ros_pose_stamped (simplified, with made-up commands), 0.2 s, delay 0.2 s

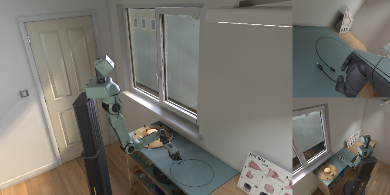R 526 168 45, 6 -8 -100, 67 -74 10, 8, tips 22 37 129, 24 76 131, 8 52 90, -13 48 79. Base. Camera 434 -1442 1381, -7 91 -41, 100 5 -6
pose: {position: {x: 0.5264, y: 0.1680, z: 0.0448}, orientation: {x: 0.932, y: 0.358, z: 0.014, w: 0.047}}
gripper: {position: 0.0077}
thumb: {thumb_x: 0.0221, thumb_y: 0.0372, thumb_z: 0.1289}
index: {index_x: 0.0237, index_y: 0.0757, index_z: 0.1308}
middle: {middle_x: 0.0080, middle_y: 0.0523, middle_z: 0.0896}
ring: {ring_x: -0.0133, ring_y: 0.0482, ring_z: 0.0795}
base: {forward: 0.0000, left: 0.0000, turn_left: 0.000}

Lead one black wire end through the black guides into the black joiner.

pose: {position: {x: 0.5417, y: 0.1512, z: 0.0412}, orientation: {x: 0.944, y: 0.326, z: 0.016, w: 0.049}}
index: {index_x: 0.0237, index_y: 0.0758, index_z: 0.1308}
middle: {middle_x: 0.0075, middle_y: 0.0520, middle_z: 0.0891}
ring: {ring_x: -0.0133, ring_y: 0.0488, ring_z: 0.0799}
